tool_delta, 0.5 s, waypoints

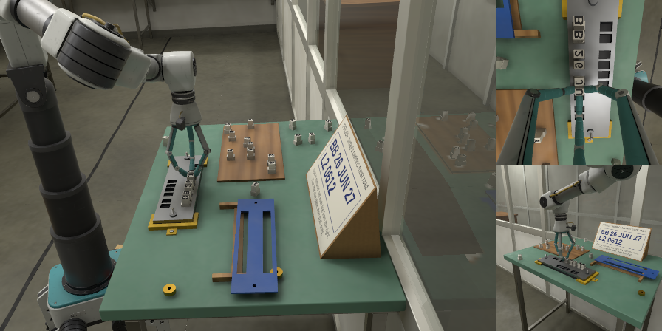R -190 640 1080, -1 100 -8, -86 3 51, 11, tips 0 -15 198, 13 7 199, -6 3 196. Base. Camera 680, -3 50 86, 100 5 0

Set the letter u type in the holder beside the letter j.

R500500501500500500506t500496500i502502500m497502500 B500501500
